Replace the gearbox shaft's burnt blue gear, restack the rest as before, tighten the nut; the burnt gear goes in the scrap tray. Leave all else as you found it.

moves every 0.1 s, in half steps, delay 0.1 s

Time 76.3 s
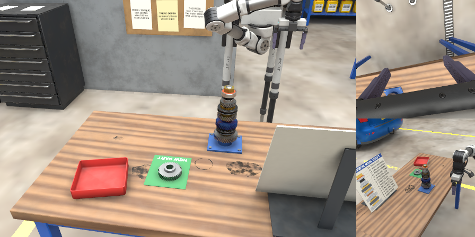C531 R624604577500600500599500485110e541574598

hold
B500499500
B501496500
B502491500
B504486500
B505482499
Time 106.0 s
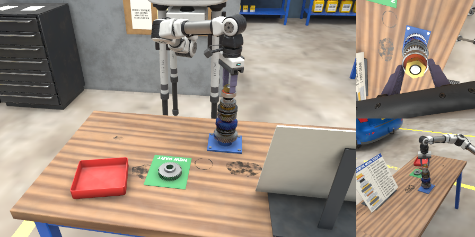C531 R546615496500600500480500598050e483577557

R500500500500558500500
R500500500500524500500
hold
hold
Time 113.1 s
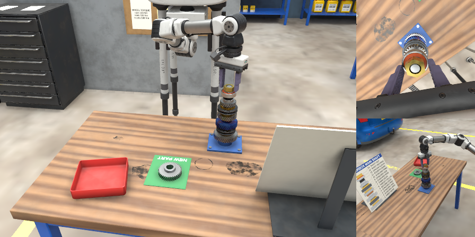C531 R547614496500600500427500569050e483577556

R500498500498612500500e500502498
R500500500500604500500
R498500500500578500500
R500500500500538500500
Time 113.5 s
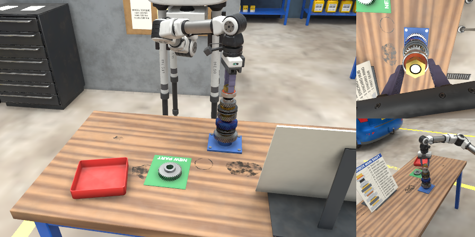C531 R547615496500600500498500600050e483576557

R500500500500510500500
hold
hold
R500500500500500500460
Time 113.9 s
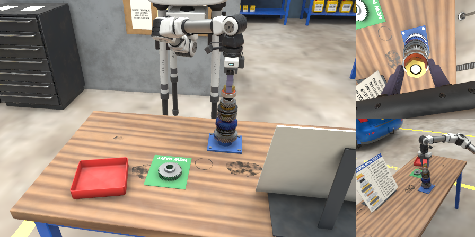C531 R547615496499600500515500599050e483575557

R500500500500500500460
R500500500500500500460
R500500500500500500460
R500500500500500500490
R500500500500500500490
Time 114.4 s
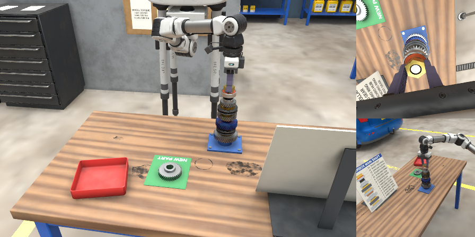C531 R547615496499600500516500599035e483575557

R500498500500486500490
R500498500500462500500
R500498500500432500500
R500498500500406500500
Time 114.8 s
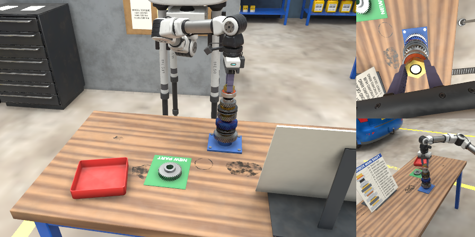C531 R547615496499600500498500600035e483576557

R500498500502390500500
R500498502502386500500
R500498502502384500500
R500498502502384500500
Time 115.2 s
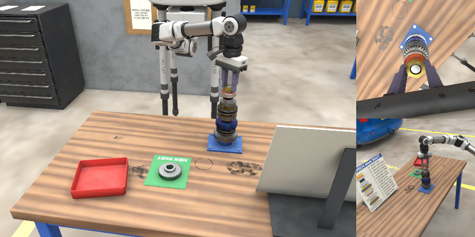C531 R547615496500600499429501571035e483579555

R500498502502384500500
R500498502502384502500e502524490
R500496502502384502500
R500496502502384502500
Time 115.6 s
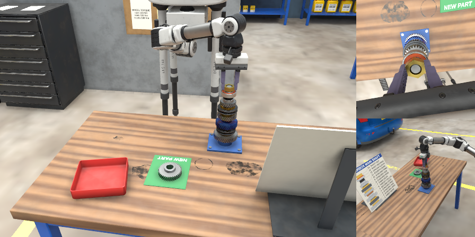C531 R547615496501600499400501496035e482583554

R500496502502384502500
R500496502502384502500
R500496502502384502500
R498496502500384502500e502492502
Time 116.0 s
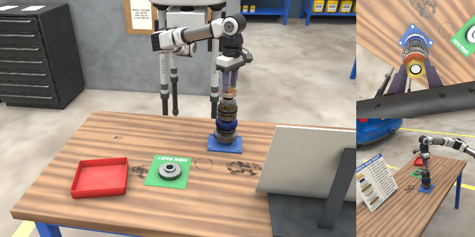C531 R547614496501600500435500424035e483587552

R498496502500384502500
R498496502500384502500
R498496502500384502500
R498494502500384502500e504488502
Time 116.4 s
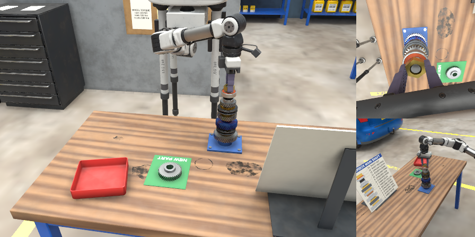C531 R547614496501600500511500401035e483587552

R498494500500384502500
R498494500500384502500
R498494500500384502500
R498494500500382502500e504488502
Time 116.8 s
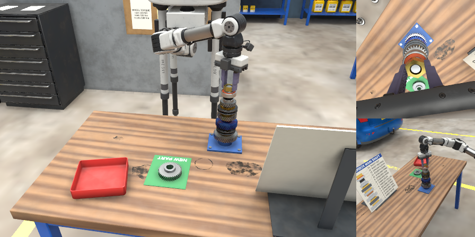C531 R547614496501600500580500440035e483587552

R498494500500394502500
R498494500500414502500
R500494500500444502500
R500498500500474500500
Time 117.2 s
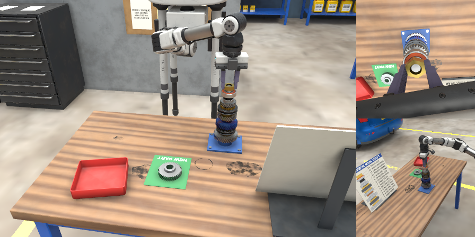C531 R546613496500600500600500505035e483587552

hold
R500500500500500500500
hold
R500494500
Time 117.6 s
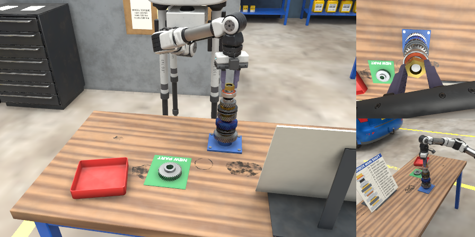C531 R547613496500600500599500511035e483587552

R500480500
R498462502500504500500
R498450502500508500500
R492456506500524500500
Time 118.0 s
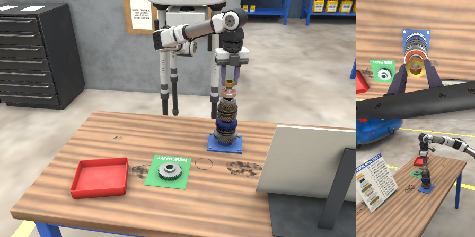C531 R546608496500600500600500509035e485585552

R486480512500544500500
R480498515500562500500e472486515
R478508517500572500500e466488517
R476508519500578500500
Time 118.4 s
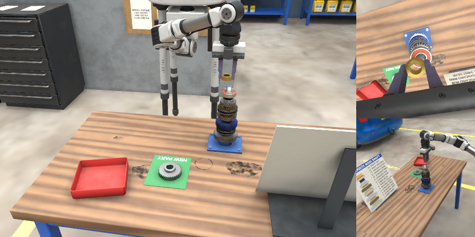C531 R543605498500600500597500476035e483581554

R476508519500580500500
R476510519500580500500
R475510521500580500500
R475510521500580500500
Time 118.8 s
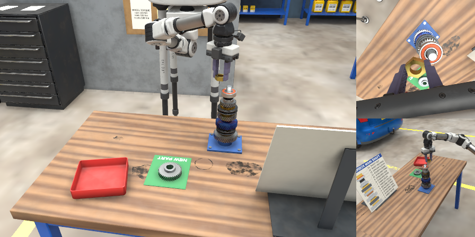C531 R539607503500600500569500427035e476579558

R476508519500578500500
R476510519500578500500
R476512519500580500500
R474520519498580500500
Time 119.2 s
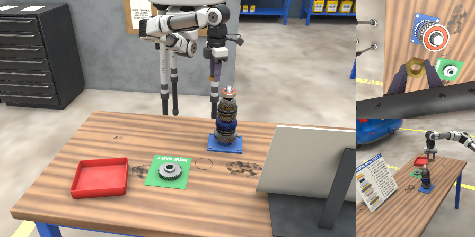C531 R533609507500600500519500402035e469576563

R476528519498580500500e464508519
R475538521500580498500e462516517
R476548519500578498500e462524513
R474560519500578500500e460530511
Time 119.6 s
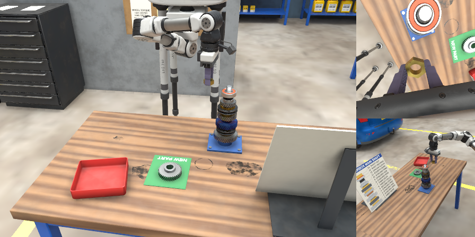C531 R528616511501600500463500407035e462577567

R476572519500580500500e460530513
R475586521500580500500
R475596521500580500500e462542511
R475602521500580500500e462550509
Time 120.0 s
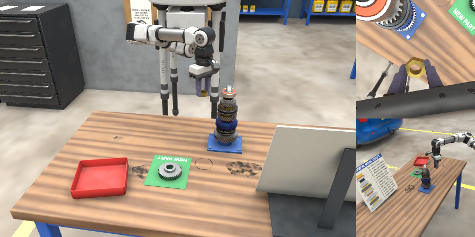C531 R523632515500600500419500441035e454582570

R476608519500580500500e466544511
R476606519500578500500
R477606521500578500500
R480604517500568500500
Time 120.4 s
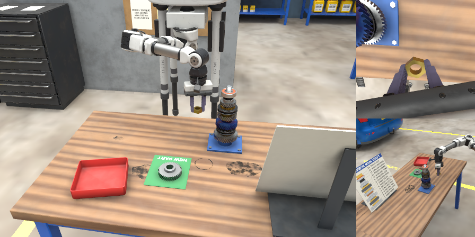C531 R518654519500600500400500493035e447591572

R486602514500548500500
R492586508500528500500
R496564504
R498542502498504500500
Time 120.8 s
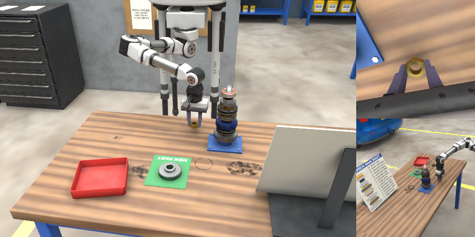C531 R516673521500600500403500524035e444597573

R500526500
R500514500
hold
hold
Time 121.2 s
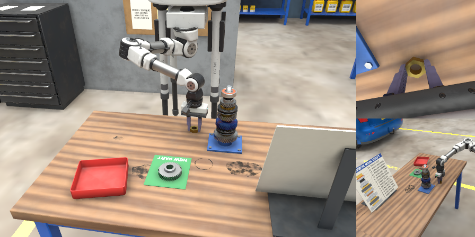C531 R515678521500600499403500525035e443600572

R500502500500500500540
R500502500500500500540
R500502500500500500540
R500502500500500500540
R500502500500500500540
R500500500500500500540
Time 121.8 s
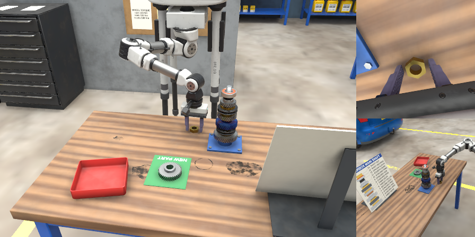C531 R516678521500600499403500525059e443600572

R500500500500500500533
hold
hold
hold
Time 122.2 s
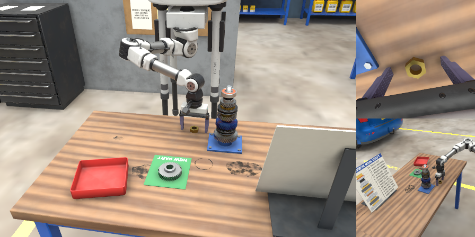C531 R516678521500600499403500525099e443600572

R500494500498498500500
R500484498496496502500
R500466498488492504500
R504446496480486503500
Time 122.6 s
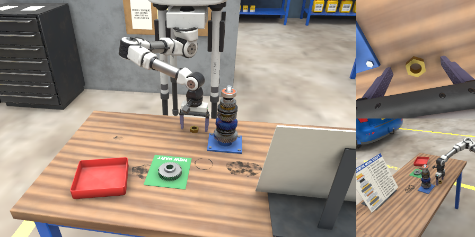C531 R515676521499600497403500523099e443599573

R516426488468478505500
R532414481456468505500
R549412473446462503500e497466520
R561416470442458501500e488510510
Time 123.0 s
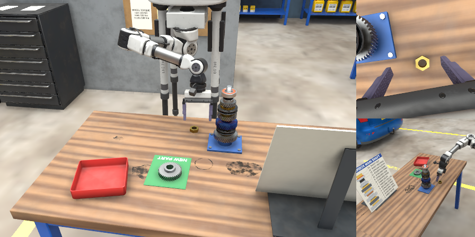C531 R520661518499596472400500505099e443590577

R567420466440458494500e484526508
R567420466440458490500
R567422462444460487500
R567432454450464485500
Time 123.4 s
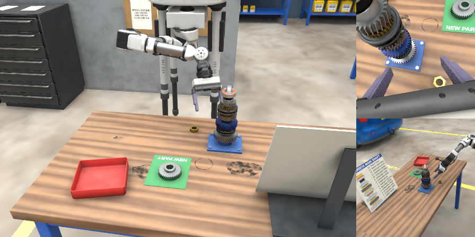C531 R533644512516576437403500475099e440592579

R562450440462474487500
R552470429476484489500
R540486435488492494500
R525496451
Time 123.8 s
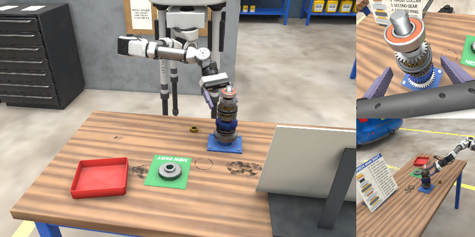C531 R545635499533558425408500460099e441598576

R513500472e516494484
Re508494494
R500500498
hold
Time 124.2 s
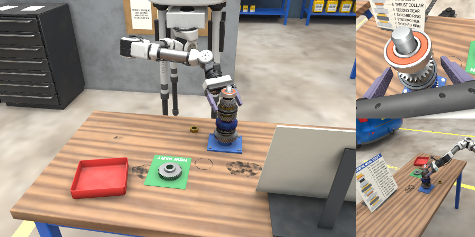C531 R547635494533557425409500459099e444598572

hold
R500500500500500500466
hold
hold
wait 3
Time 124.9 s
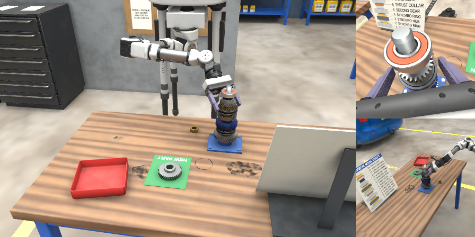C531 R548635494534557425409500459082e444598572

hold
hold
R500494500
R500484500
R498460498
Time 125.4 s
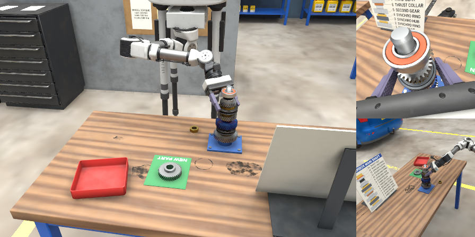C531 R547635494533557425409500459076e444598572

R498428498
R498400500
R500384500
R500378500e510456510
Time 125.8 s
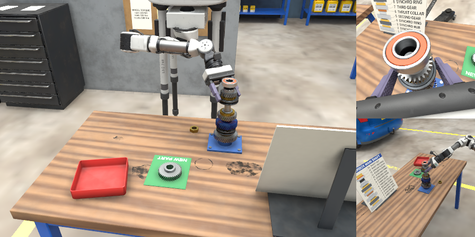C531 R547621494533558426409500459076e445592574

R502390502e510482498
R514422504
R536458505498496500500
R564484510498492500500
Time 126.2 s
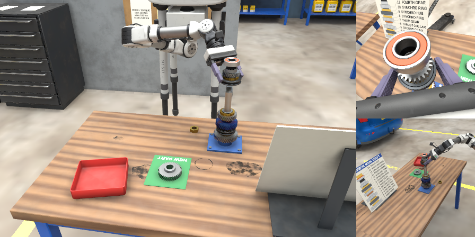C531 R549603494533558426409500459076e447586574

R590502514498490500500
R610516517498490498500e568520438
R622526519498488498500e580538428
R624542521498488498500e584534436
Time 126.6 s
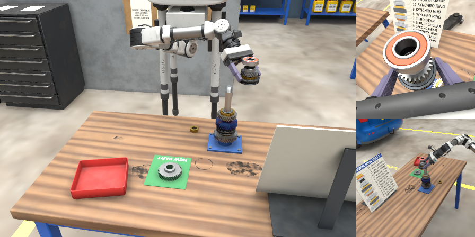C531 R568606497539558428412500453076e458586565

R618552521498488500500e581522448
R610566521498488500500e577526456
R600578519498490498500e573536460
R588592516498490498500e567546466
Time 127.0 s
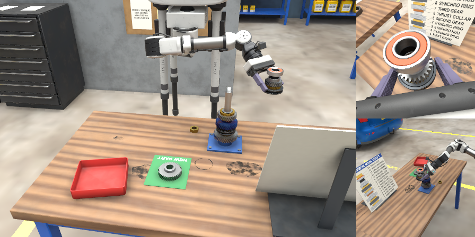C531 R592619500544558432416500446076e475592553

R578600516498492498500e563544472
R568608514498492500500e557542477
R562610514498492500500e555554479
R558612513e554568481
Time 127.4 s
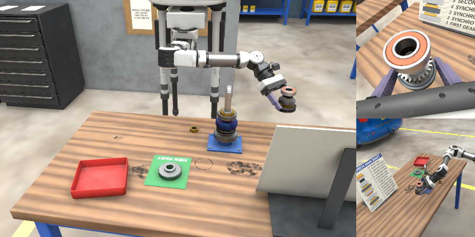C531 R608641502548558434419499441076e489601547

R556612513498494498500e554574485
R546606511498494498500e544570491
R528594507
R512572504e514550500
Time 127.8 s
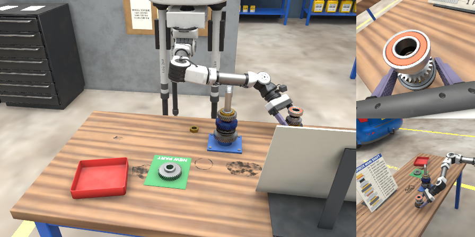C531 R619664504550558436421500438076e500615543

R502546504e508528500
R498526502
R496518502
R498502500
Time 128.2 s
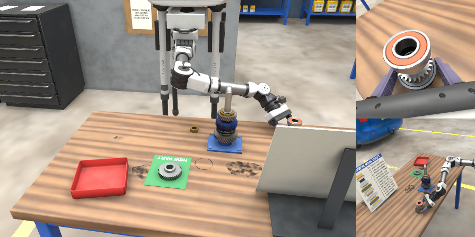C531 R620675504551558436421500438076e502623543

R498500502
hold
hold
R500504500500498500522
hold
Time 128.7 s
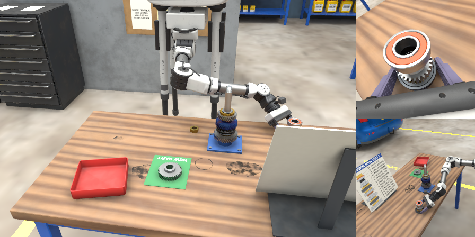C531 R620675504551557436421500438076e502624543

hold
hold
hold
hold
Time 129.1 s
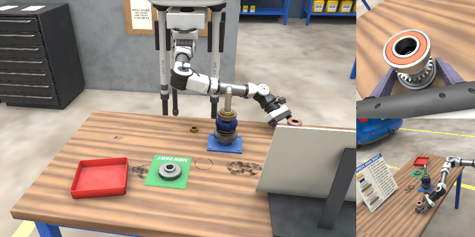C531 R620676504551557436422500438087e502624543

hold
hold
R494498506
R488492516
R471482529
